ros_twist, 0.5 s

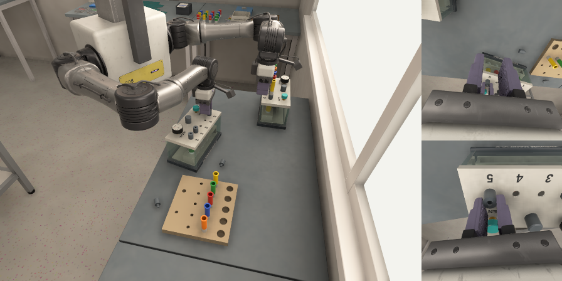R 352 86 149, 2 0 -100, 47 -88 1, 17. L 521 200 259, 0 0 -100, 48 -88 0, 26. Base. Camera 928 -518 739, -50 55 -67, 74 68 1

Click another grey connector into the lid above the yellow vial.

right_twist: {linear: {x: -0.001, y: -0.001, z: 0.000}, angular: {x: 0.00, y: 0.01, z: 0.01}}
right_gripper: {position: 0.000}
left_twist: {linear: {x: 0.000, y: 0.000, z: 0.000}, angular: {x: 0.00, y: 0.00, z: 0.00}}
left_gripper: {position: 0.026}
cmd_vel: {linear: {x: 0.000, y: 0.000}, angular: {z: 0.000}}
